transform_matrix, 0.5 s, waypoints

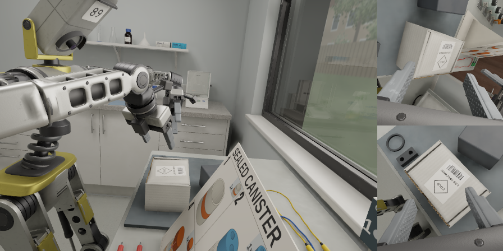R 402 -125 206, 23 51 -83, 91 -41 0, 70. L 431 69 201, 17 -72 -67, 16 -65 74, 70. Base. Camera 497 -713 424, -3 96 -27, 100 5 8
right matrix: 0.337 0.913 0.228 0.402 0.757 -0.407 0.511 -0.125 0.559 0.001 -0.829 0.206; gripper: 0.070
left matrix: 0.972 0.158 0.173 0.431 0.234 -0.653 -0.721 0.069 -0.001 0.741 -0.671 0.201; gripper: 0.070
base: 0.000 0.000 0.000

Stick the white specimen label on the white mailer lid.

done
